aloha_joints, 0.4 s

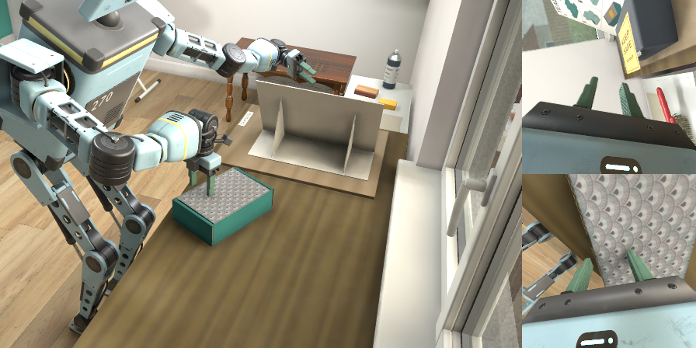R joints 107 24 -94 106 79 -84 11, 445 -60 89, 0 0 -100, 95 -32 0, 62. L joints 82 38 89 43 21 -102 151, 522 704 160, 91 -36 -22, -6 41 -91, 40. Torso joints 398. Base. Camera 1047 -1182 1002, -29 78 -56, 92 39 7
[1.437, 0.659, 1.553, 0.747, 0.374, -1.776, 2.633, 0.36, 1.873, 0.417, -1.643, 1.844, 1.373, -1.474, 0.193, 0.56, 0.398, 0.000, 0.000, 0.000]

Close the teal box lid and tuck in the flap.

[1.437, 0.659, 1.553, 0.745, 0.374, -1.775, 2.633, 0.36, 1.865, 0.413, -1.648, 1.835, 1.368, -1.470, 0.189, 0.56, 0.398, 0.000, 0.000, 0.000]
